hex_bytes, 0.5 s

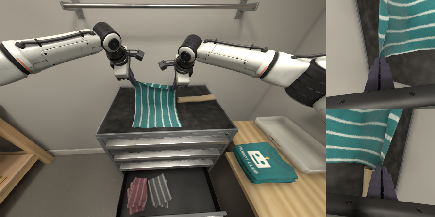R 64 287 530, -8 82 57, -4 -58 82, 3. L -159 256 535, 3 81 59, 5 58 -81, 2. Base. Head -3 40. Camera 1381, 0 64 77, 100 0 0

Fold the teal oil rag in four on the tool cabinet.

7F16E97757B27FF807F9781D95172783F7F7810FA2800800800800800
